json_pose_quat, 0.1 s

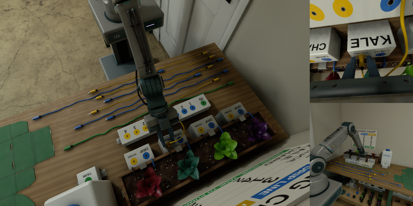R 796 -86 93, 71 -4 -70, 6 100 0, 25. Camera 891 -186 714, -37 18 -91, 43 90 0
{"arm": {"position": [0.796, -0.086, 0.093], "rotation": [0.388, 0.028, 0.921, -0.012], "gripper": 0.025}}

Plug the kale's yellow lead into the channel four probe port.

{"arm": {"position": [0.795, -0.086, 0.095], "gripper": 0.028}}
